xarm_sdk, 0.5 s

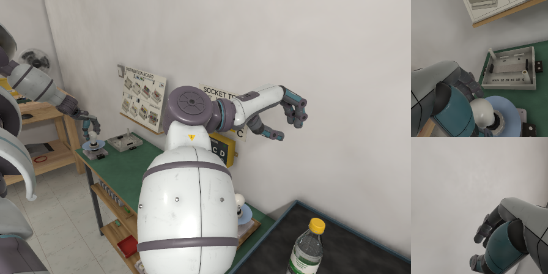R 648 -430 562, 72 -25 -65, 61 -23 76, 25, tips 21 35 153, 30 80 155, 6 81 155. L 453 700 134, 0 -2 -100, -73 -68 1, 63, tips 21 -16 153, 33 -100 155, 9 -100 154. Base. Camera 190 -689 772, 57 69 -45, 78 -62 4
right.set_servo_cartesian([648.2, -430.3, 561.9, 130.7, -0.5, 70.2])
right.set_gripper_position(177)
right.move_thumb(21.5, 35.5, 153.4)
right.move_index(29.7, 80.4, 154.9)
right.move_middle(5.9, 80.9, 154.8)
left.set_servo_cartesian([452.9, 699.7, 133.7, 179.4, -0.8, -46.9])
left.set_gripper_position(453)
left.move_thumb(21.3, -15.9, 153.4)
left.move_index(33.5, -99.8, 154.8)
left.move_middle(8.5, -99.7, 154.3)
base.move(0.0, 0.0, 0.0)

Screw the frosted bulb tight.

right.set_servo_cartesian([649.4, -430.5, 561.8, 130.7, -0.5, 70.2])
right.set_gripper_position(182)
right.move_thumb(21.6, 34.6, 153.9)
right.move_index(29.7, 80.6, 154.9)
right.move_middle(5.9, 80.5, 155.1)
left.set_servo_cartesian([454.1, 699.7, 133.6, 180.1, 0.0, 13.8])
left.set_gripper_position(455)
left.move_thumb(21.2, -15.9, 153.5)
left.move_index(33.5, -100.0, 154.8)
base.move(0.2, -0.1, 0.0)
